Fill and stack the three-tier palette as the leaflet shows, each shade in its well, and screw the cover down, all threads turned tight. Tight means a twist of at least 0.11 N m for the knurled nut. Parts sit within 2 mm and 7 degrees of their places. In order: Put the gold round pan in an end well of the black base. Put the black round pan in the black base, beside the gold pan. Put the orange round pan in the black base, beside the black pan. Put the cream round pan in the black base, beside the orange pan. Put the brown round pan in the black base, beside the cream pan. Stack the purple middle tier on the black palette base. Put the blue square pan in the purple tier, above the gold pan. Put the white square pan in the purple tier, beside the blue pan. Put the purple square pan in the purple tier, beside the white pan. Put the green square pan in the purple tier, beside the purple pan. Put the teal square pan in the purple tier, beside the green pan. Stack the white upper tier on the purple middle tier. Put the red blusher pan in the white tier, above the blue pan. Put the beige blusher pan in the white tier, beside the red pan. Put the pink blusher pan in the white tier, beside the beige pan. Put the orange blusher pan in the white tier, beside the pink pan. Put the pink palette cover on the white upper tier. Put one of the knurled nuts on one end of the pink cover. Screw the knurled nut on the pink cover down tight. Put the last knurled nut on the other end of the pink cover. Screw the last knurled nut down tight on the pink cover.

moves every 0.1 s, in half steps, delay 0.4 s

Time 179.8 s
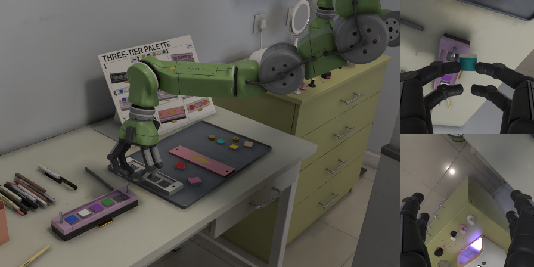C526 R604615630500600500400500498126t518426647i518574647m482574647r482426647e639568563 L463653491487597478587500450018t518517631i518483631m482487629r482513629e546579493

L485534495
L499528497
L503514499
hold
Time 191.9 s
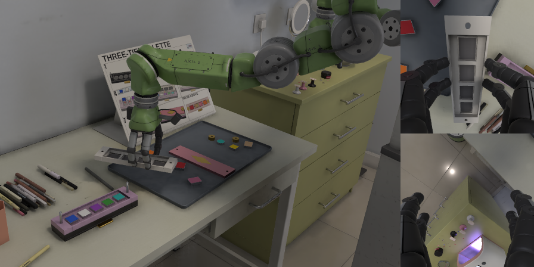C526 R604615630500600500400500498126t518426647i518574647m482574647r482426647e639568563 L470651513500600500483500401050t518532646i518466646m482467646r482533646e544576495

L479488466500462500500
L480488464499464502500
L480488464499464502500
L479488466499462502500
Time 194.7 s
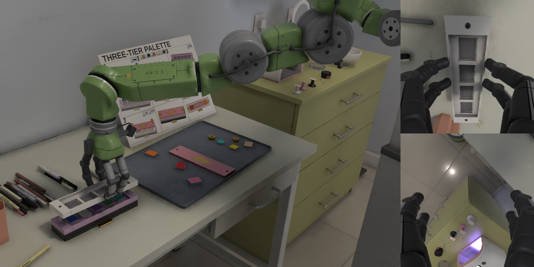C526 R604615630500600500400500498126t518426647i518574647m482574647r482426647e639568563 L450656485499600499572500430050t518532646i518466646m482467646r482533646e525572488

hold
L503500499
L504504500
L503506499
L502506501
hold
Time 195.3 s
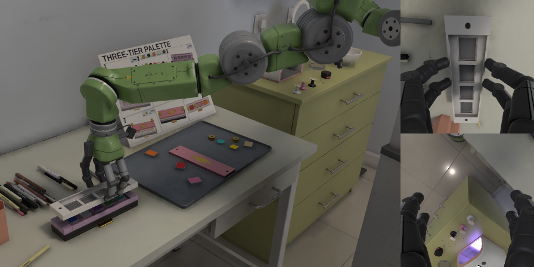C526 R604615630500600500400500498126t518426647i518574647m482574647r482426647e639568563 L450657485499600499572500430050t518532646i518466646m482467646r482533646e525573488

hold
hold
L503508499
L503520499
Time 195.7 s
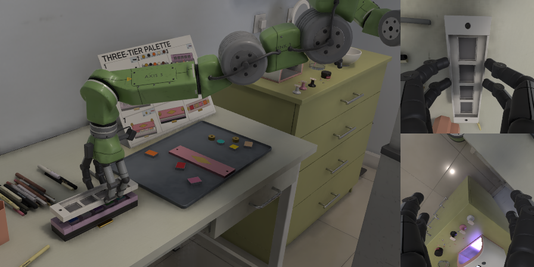C526 R604615630500600500400500498126t518426647i518574647m482574647r482426647e639568563 L450659485499600500572500430050t518532646i518466646m482467646r482533646e524573488

L503522499
L503516499
L502506501
hold
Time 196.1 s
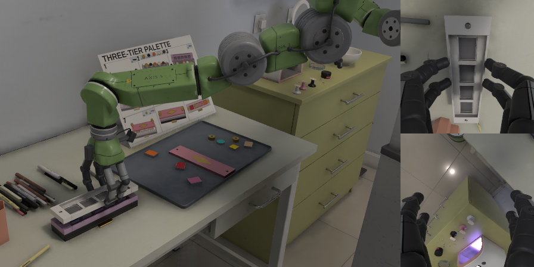C526 R604615630500600500400500498126t518426647i518574647m482574647r482426647e639568563 L450660485499600499572500430050t518532646i518466646m482467646r482533646e524573488

L504498500
hold
Lt500484496i500523494m500523494r500477494
Lt500492500i500517498m500516498r500484498
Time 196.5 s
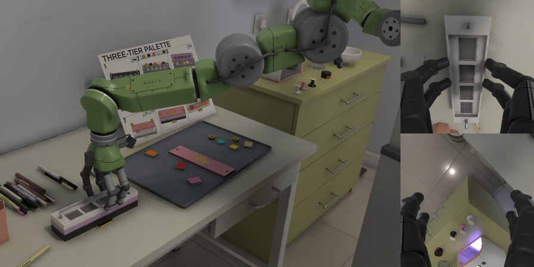C526 R604615630500600500400500498126t518426647i518574647m482574647r482426647e639568563 L450663485500600499572500430050t518532646i518466646m482467646r482533646e523574488

Lt500509504i500497503m500496504r500505504
Lt500529504i500476504m500473504r500528504
Lt500538499i500466500m500463500r500537500
Lt500528497i500466497m500470497r500529497
L500498500t500514497m500482496r500518496
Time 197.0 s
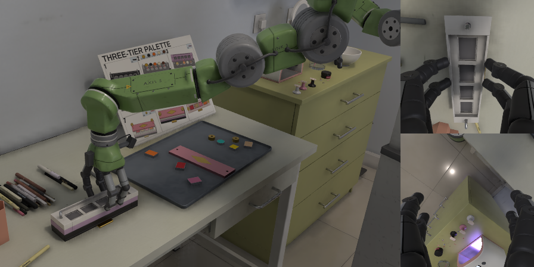C526 R604615630500600500400500498126t518426647i518574647m482574647r482426647e639568563 L450663485499600499572500430052t518534648i518466648m482466647r482534648e523574488

Lt500506499
Lt500504499
hold
L503492499t500495500i500503500m500503500r500496500
